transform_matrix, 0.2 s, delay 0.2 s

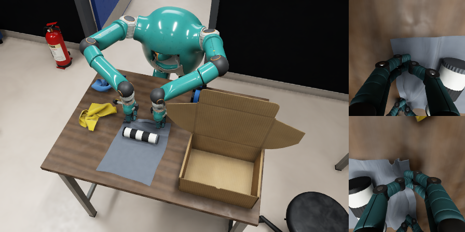R 560 -67 15, -3 -1 -100, -100 -1 3, 0, tips 0 1 141, 12 2 144, -12 1 143. L 563 87 16, -3 1 -100, 100 0 -3, 0, tips 0 0 144, 12 0 145, -12 0 145. Base. Camera 1332 349 1184, -58 -14 -80, -25 97 1
right matrix: 0.006 -0.999 -0.034 0.560 -1.000 -0.006 -0.005 -0.067 0.005 0.034 -0.999 0.015; gripper: 0.000; thumb: 0.000 0.001 0.141; index: 0.012 0.002 0.144; middle: -0.012 0.001 0.143
left matrix: 0.004 0.999 -0.032 0.563 1.000 -0.004 0.007 0.087 0.007 -0.032 -0.999 0.016; gripper: 0.000; thumb: 0.000 0.000 0.144; index: 0.012 0.000 0.145; middle: -0.012 0.000 0.145
base: 0.000 0.000 0.000

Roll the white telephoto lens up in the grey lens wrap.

right matrix: 0.007 -0.999 -0.034 0.561 -1.000 -0.007 -0.005 -0.067 0.005 0.034 -0.999 0.023; thumb: 0.000 0.016 0.132; index: 0.012 -0.012 0.137; middle: -0.012 -0.012 0.137
left matrix: 0.004 0.999 -0.033 0.564 1.000 -0.004 0.009 0.088 0.009 -0.033 -0.999 0.022; thumb: 0.000 -0.021 0.130; index: 0.012 0.018 0.135; middle: -0.012 0.018 0.135
